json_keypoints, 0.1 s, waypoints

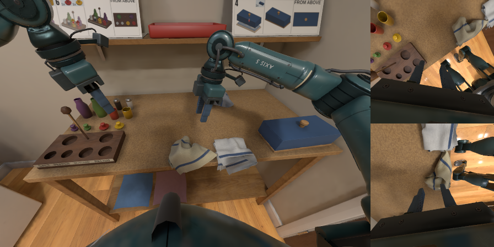R 453 -99 213, -3 15 -99, -99 -13 1, 40. L 427 185 286, 12 -13 -98, -76 -65 -1, 39. Base. Head -6 41. Camera 113 -8 476, 75 -7 -66, -10 -100 0
{"right": {"points": [456.3, -117.1, 332.0, 483.0, -95.3, 213.2, 423.4, -103.1, 213.6]}, "left": {"points": [412.0, 201.3, 404.3, 404.3, 166.1, 286.1, 449.0, 204.3, 286.5]}, "base": [0.0, 0.0, 0.000], "head": [-0.099, 0.722]}

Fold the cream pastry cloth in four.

{"right": {"points": [459.5, -90.8, 308.0, 488.2, -71.3, 189.2, 428.3, -75.9, 189.2]}, "left": {"points": [411.7, 201.9, 404.3, 403.3, 166.5, 286.1, 448.6, 205.2, 286.3]}, "base": [-0.2, 0.0, 0.000], "head": [-0.096, 0.722]}
